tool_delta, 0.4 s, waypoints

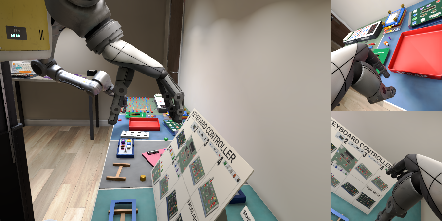R -35 137 424, 5 100 1, 98 -5 19, 104, tips 9 -10 133, 25 112 135, 7 113 135, -11 113 131. L -244 396 1268, 3 100 3, -64 4 -77, 12, tips 15 -31 134, 16 -71 135, 7 -47 80, -11 -44 71. Base. Camera 480, 2 28 96, 100 -6 0

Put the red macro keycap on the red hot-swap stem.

R500500500499500500500 L444459528502496437501t500500500i499500500m500500500r500500500 B500500500
